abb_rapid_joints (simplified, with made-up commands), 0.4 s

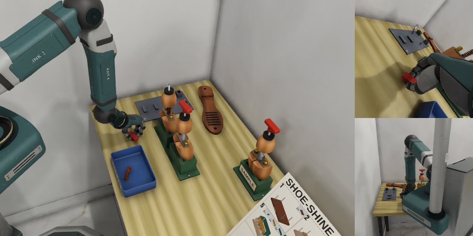R joints 19 62 122 -42 3, 482 -125 787, 1 3 -100, 94 -35 0, 16, tips 14 31 124, 21 61 125, 4 61 126. Torso joints 743. Base. Camera -187 -633 1687, 65 31 -69, 46 -89 4
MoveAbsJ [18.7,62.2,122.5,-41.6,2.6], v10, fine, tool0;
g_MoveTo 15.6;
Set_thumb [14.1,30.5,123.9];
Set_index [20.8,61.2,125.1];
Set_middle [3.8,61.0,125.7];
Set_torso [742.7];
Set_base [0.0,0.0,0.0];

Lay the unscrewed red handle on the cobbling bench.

MoveAbsJ [18.7,62.6,122.3,-41.8,2.5], v10, fine, tool0;
g_MoveTo 0.6;
Set_thumb [14.5,38.7,121.6];
Set_index [20.7,56.5,123.9];
Set_middle [4.2,56.6,123.5];
Set_base [-0.1,0.0,0.0];
